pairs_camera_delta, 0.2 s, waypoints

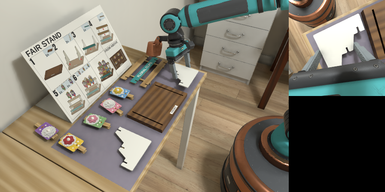R 165 -112 1111, 24 84 49, -64 51 -57, 93. Base. Camera 720, 0 -73 -69

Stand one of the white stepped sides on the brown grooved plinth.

position x=-21 y=-3 z=-47 rotation rx=-2.2 ry=-11.0 rz=-0.5 grip=-9 | base forward=+0 left=+0 turn_left=+0.0
